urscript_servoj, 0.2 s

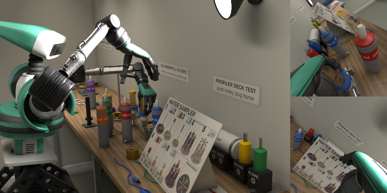R joints 33 110 19 124 110 -85 38, 354 -297 387, 0 0 -100, 100 0 0, 96, tips 15 -12 123, 21 106 124, 4 106 125, -13 107 122, -28 104 102. L joints 95 39 -86 70 121 -76 -58, 559 137 135, -9 0 -100, -5 100 1, 46, tips 17 -14 125, 25 -74 126, 6 -76 126, -10 -43 56, -22 -42 51. Torso joints 252. Base. Camera -132 -1467 623, 39 89 -23, 91 -41 -4
servoj([0.5771, 1.9142, 0.3308, 2.1637, 1.9258, -1.4911, 0.6668]) # right
rq_move(0) # right
set_thumb([0.015, -0.012, 0.123]) # right
set_index([0.021, 0.106, 0.124]) # right
set_middle([0.004, 0.106, 0.125]) # right
set_ring([-0.013, 0.107, 0.122]) # right
set_little([-0.028, 0.104, 0.102]) # right
servoj([1.6611, 0.6833, -1.5020, 1.2176, 2.1166, -1.3332, -1.0131]) # left
rq_move(133) # left
set_thumb([0.017, -0.014, 0.125]) # left
set_index([0.025, -0.074, 0.126]) # left
set_middle([0.006, -0.076, 0.126]) # left
set_ring([-0.010, -0.043, 0.056]) # left
set_little([-0.022, -0.042, 0.051]) # left
set_torso([0.252])
set_base([0.000, 0.000, 0.0000])

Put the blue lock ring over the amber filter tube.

servoj([0.5769, 1.9111, 0.3270, 2.1670, 1.9216, -1.4900, 0.6682]) # right
servoj([1.7156, 0.8620, -1.5851, 1.5420, 1.8939, -1.0070, -0.5112]) # left
rq_move(125) # left
set_thumb([0.017, -0.012, 0.125]) # left
set_index([0.024, -0.075, 0.126]) # left
set_middle([0.006, -0.077, 0.126]) # left
set_little([-0.021, -0.042, 0.051]) # left
set_torso([0.253])
set_base([0.000, 0.000, 0.0002])
